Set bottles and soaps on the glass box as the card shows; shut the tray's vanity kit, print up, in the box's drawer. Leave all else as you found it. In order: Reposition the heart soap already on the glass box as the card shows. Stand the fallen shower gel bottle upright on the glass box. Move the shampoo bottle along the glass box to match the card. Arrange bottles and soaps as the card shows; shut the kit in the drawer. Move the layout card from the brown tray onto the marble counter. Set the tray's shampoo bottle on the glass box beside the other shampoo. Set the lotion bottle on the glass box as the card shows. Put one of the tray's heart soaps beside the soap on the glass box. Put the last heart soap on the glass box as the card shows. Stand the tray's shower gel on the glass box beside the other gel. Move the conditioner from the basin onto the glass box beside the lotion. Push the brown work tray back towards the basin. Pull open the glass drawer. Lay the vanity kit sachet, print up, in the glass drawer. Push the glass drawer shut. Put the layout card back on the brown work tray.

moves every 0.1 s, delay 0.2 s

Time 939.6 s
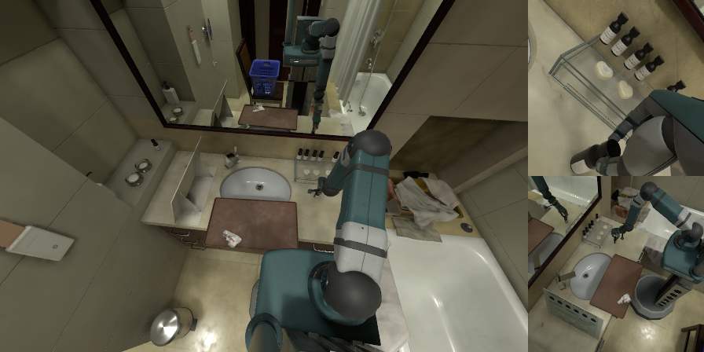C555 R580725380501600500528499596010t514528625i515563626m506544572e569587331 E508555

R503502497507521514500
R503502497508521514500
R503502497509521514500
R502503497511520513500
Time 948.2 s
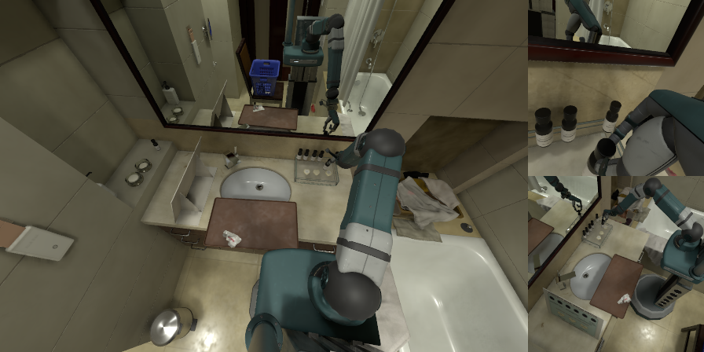C555 R600700422473591532576500565011t515526624i515561626m506544572e574586329 E508555

R510514533
R506515524
R503514516
R501508508
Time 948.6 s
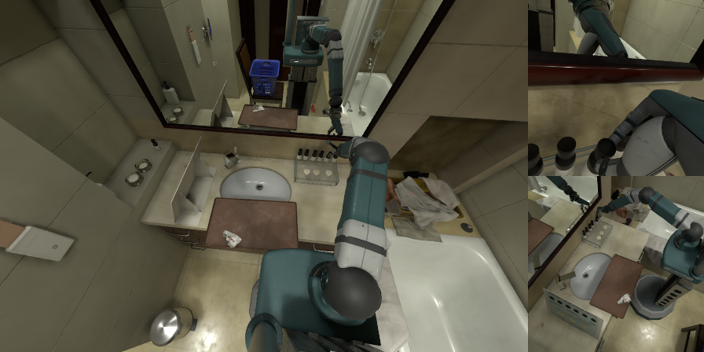C555 R604705434472591531576501565011t515526624i515561626m506544572e575602333 E508555

hold
hold
hold
hold
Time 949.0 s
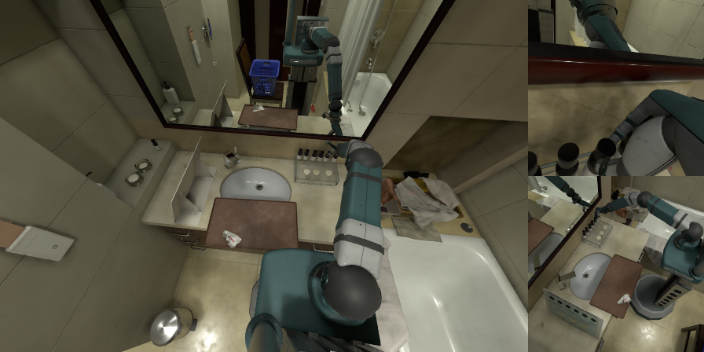C555 R604707437472591532576500565011t515526624i515561626m506544572e575606333 E508555

R503502504498498498500
R505503507496495496500
R505504508496494496500
R504505507496495496500
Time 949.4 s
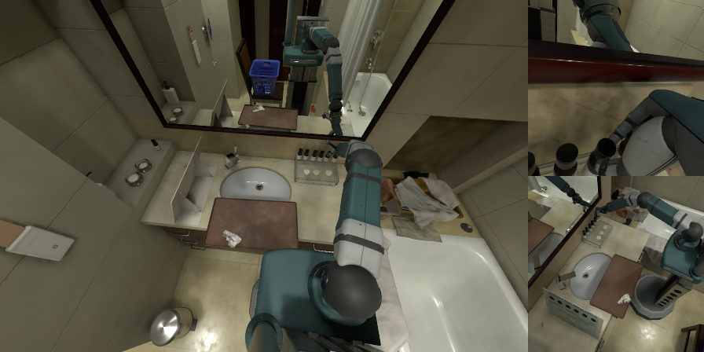C555 R605707438474592529574500568011t515526624i515561626m506544572e575609334 E508555

R500506505498497498500
R497505503499498499500t501502500i500499500
R497504501t500501500
R499502500t500499500i500501500
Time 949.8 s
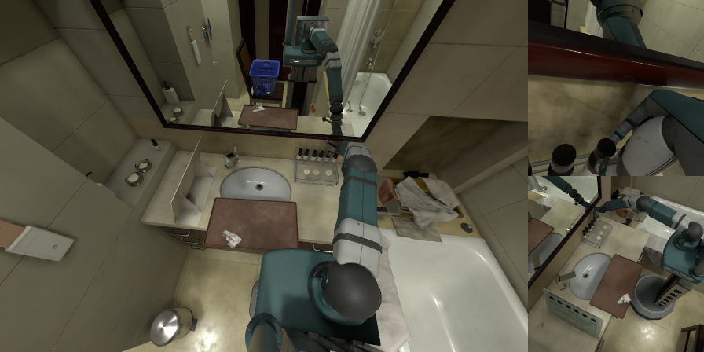C555 R605710440476594524570500572011t515526625i515561626m506544572e575615334 E508555

Rt500496500i500503500
Rt500494500i500506500
Rt500492500i500512500m500500501
Rt500497500i500509500
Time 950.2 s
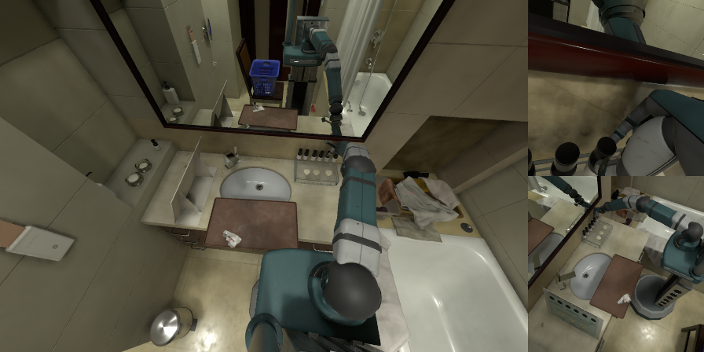C555 R605710440476594524570500572015t515523625i515564626m506544572e575615334 E508555

Rt500500499m500500502
Rt500502500
hold
hold
hold
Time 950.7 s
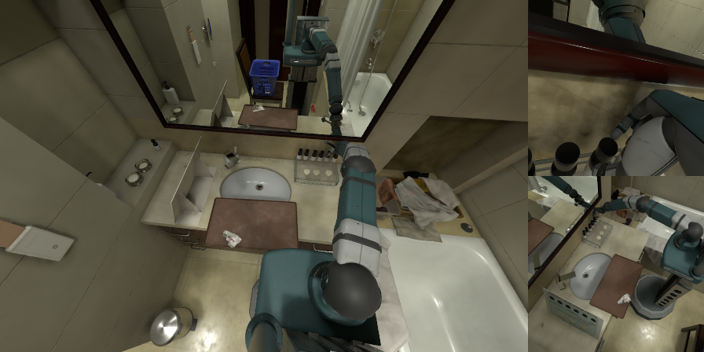C555 R605710440476594524570500572022t515521624i515573626m506544574e575615334 E508555

R502493496
R501485492
R490479485499498499500
R477474480499494497500
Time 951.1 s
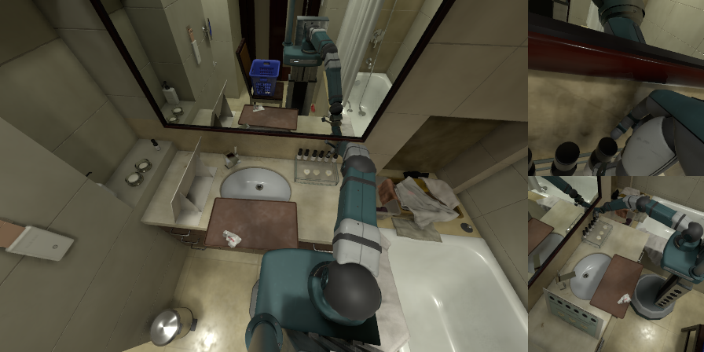C556 R605708438476594523570500572022t515521625i515573626m506544574e575611334 E508555

R465476475498491496500
R457483473497489496500
R453489474497489496500
R451494474497489497500t500506500i500493500
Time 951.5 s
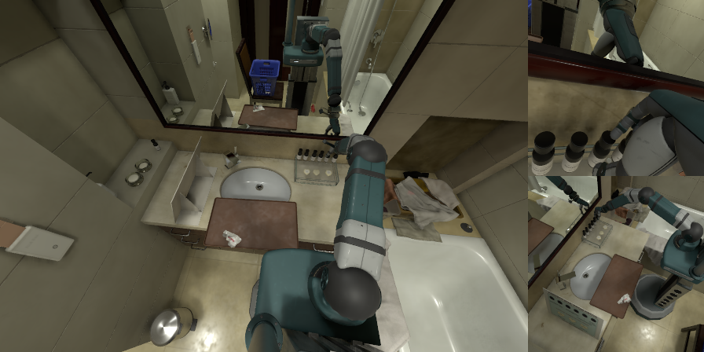C555 R595700430478595520563498578022t515521625i515573626m506544574e570590332 E508555

R450499473498489497500
R449502474498489498500i500493500
R449505475498490499500t500505500i500493500
R450508475498490499500t500505500i500493500
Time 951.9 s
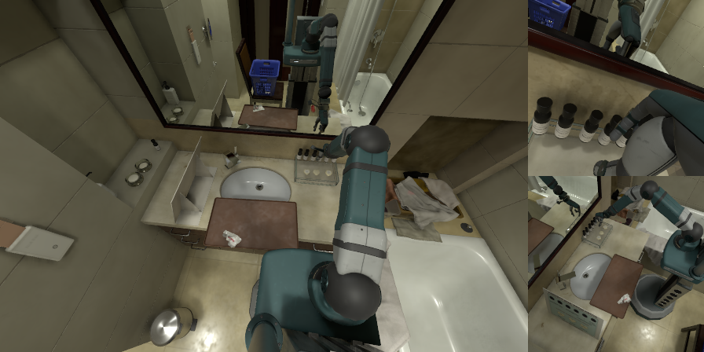C555 R575698418480597514550498587014t515526625i516567626m506544574e562579329 E508555

R450510475499490499500t500505500i500493500
R450511475499490499500t500505500i501493500
R451511476499490499500t500505500i501493500
R451512476499490499500t500505500i501492499
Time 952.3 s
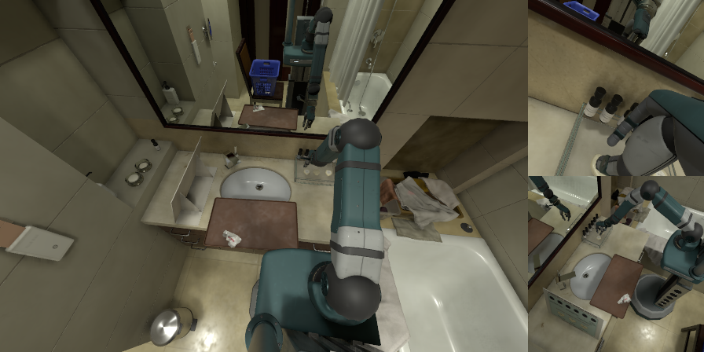C555 R555701407480598510537498593005t515531625i516559626m506544574e552575329 E508555

R451514476499490500500t500505500
R451514476499490500500t500505500
R451514476499489499500t500505500
R451515476500489499500t500506500
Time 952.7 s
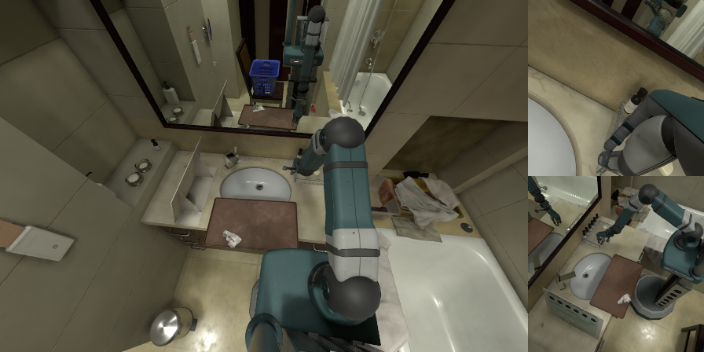C555 R535707397481598505522499597000t515537625i517551625m506544574e542576329 E508555

R451516476500489500500t500504499i501496499
R451516475499489500500t500505498i501495498m500500498
R451515476500488500500i501494498m500500497
R451515476500488500500t500505498m500500497
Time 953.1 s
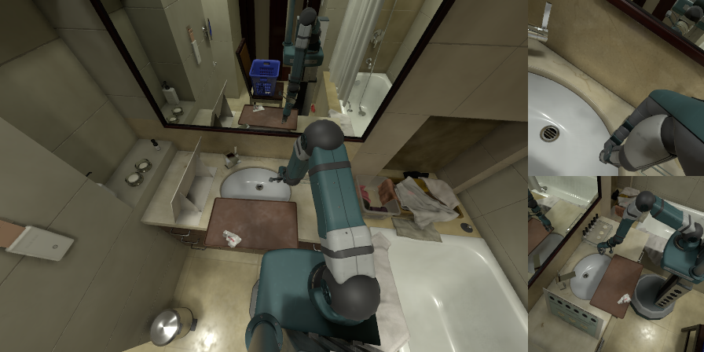C555 R513714385481598501504499600000t515540625i517551626m506544574e530579329 E508555

R451515475499488500500m500500497
R451515475499488500500m500500497
R452515476500488500500m500500497
R454514477500488500500
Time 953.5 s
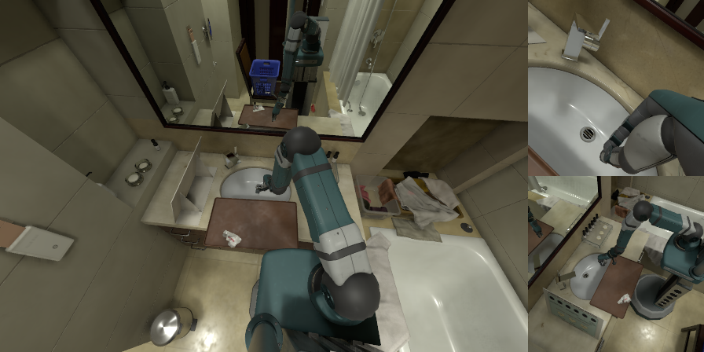C555 R495720376482598498489500599000t515540624i517551625m506544571e518584328 E508555

R463514481500491500500t501504499i501496499
R473514486500493500500
R482515492500496500500
R490516496500498500500
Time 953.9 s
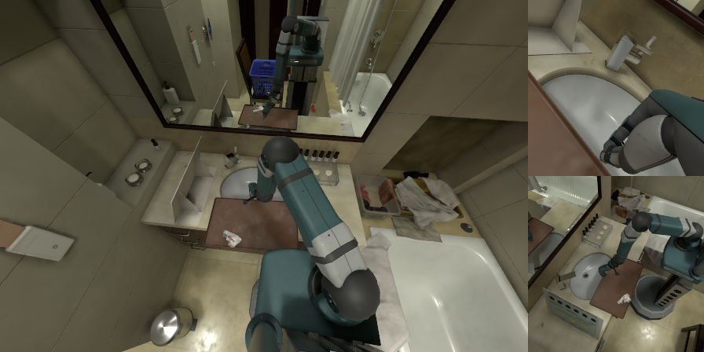C555 R477727367483599496473500596000t515540625i517551626m507544568e507590325 E508555

R495517499
R498518500t500504498
R499518501i500497499
R500517502
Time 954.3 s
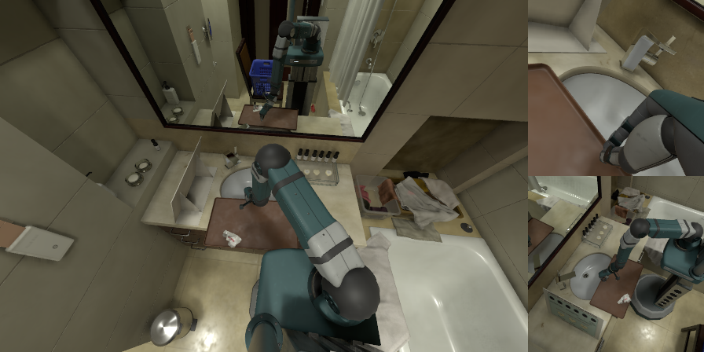C555 R475734366484599495471500596000t515539625i517551625m507544568e505597326 E508555

R500513505
R499509508500501500500t500504499
R498504510
R498502512i501498499
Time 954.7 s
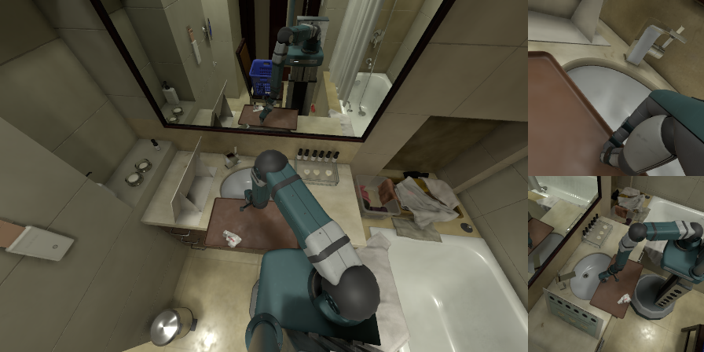C555 R474739368484599495471500596000t515539624i517550625m507544568e504603327 E508555

R497500513500501500500
R497499514
R496500516t501508498i500500499m500500501
R496500517t501513496i500498499
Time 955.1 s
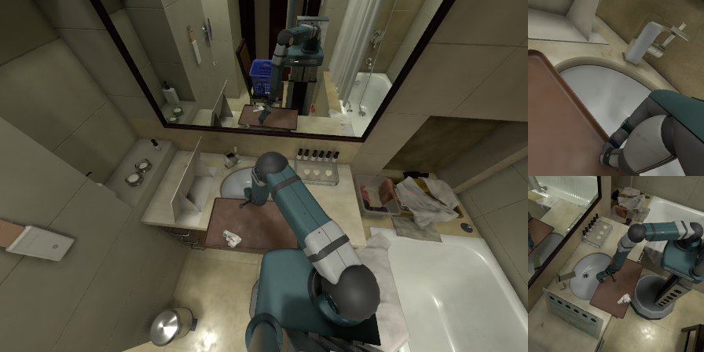C555 R473740372484598495472501596000t515536625i518546624m507544568e505604328 E508555

R496500517501501500500t501514496m500500499
R497500517
R496500517501501501500m500500498
R496500517t502515496
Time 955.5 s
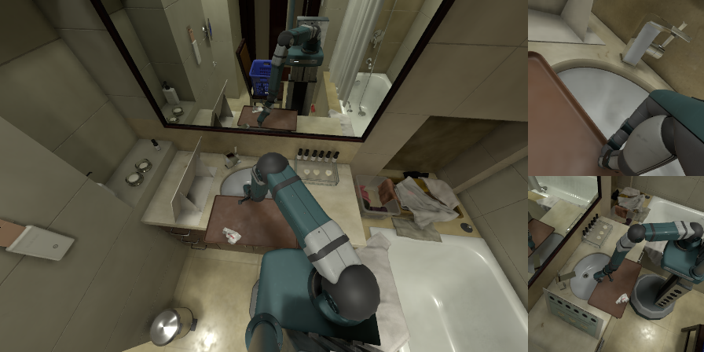C555 R472740379484599495473501596000t514534625i518542622m507544568e506606329 E508555

R496500517500501500500
R496501517
R496501517i499503501
R496501517501501500500
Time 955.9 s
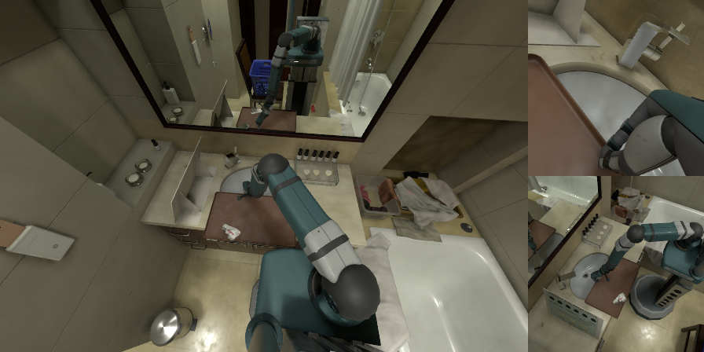C555 R470740384484599495474501597000t513534626i518541622m507544567e506608329 E508555

R496501517m500500501
R496501516t502513497i499505502m500501500
R498499510t502509498i499509503m500500501
R500497502i499510503m500500503
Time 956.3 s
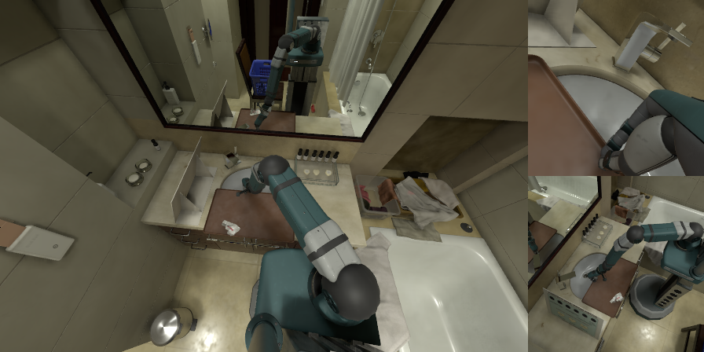C555 R469740389484599495475501597000t513533626i519540622m507544567e507610330 E508555

R501490497t502508498m500499504
R501481495i500507502m500500504
R501473493500500500500t501505499
R500470493m500500502
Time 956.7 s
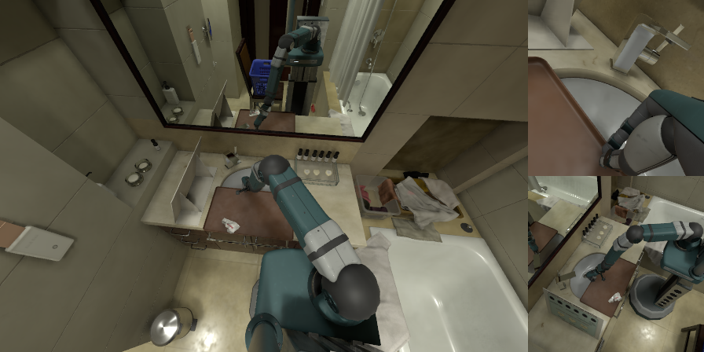C556 R469737389483599496475500597000t513537625i518547624m507543570e507606329 E508555

R500473495
R500479496t501504499
R500488498i499504500
Rm500500501
